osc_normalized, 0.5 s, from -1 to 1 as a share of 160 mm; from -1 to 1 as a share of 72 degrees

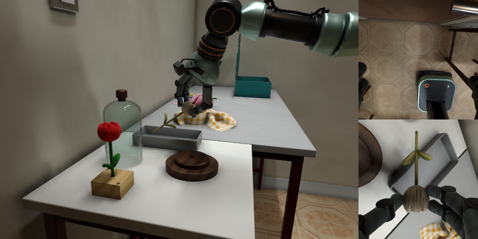R 519 -389 933, 36 -33 -87, 70 -52 48, 29, tips 0 -28 145, 12 17 146, -12 19 146. L 657 237 1043, 0 0 -100, 0 -100 0, 126, tips 0 75 145, 12 -74 147, -12 -74 147. Camera 394 243 1073, 22 -94 -27, -97 -23 2

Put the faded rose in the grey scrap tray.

[0.094, -0.265, -0.188, 0.380, -0.069, -0.501, 0.78, 0.000, 0.000, 0.000, 0.000, 0.000, 0.000, 0.000, 0.000, 0.000, 0.000, 0.000, 0.000, 0.000, 0.000, 0.000, -1.00, 0.000, 0.000, 0.000, 0.000, 0.000, 0.000, 0.000, 0.000, 0.000]
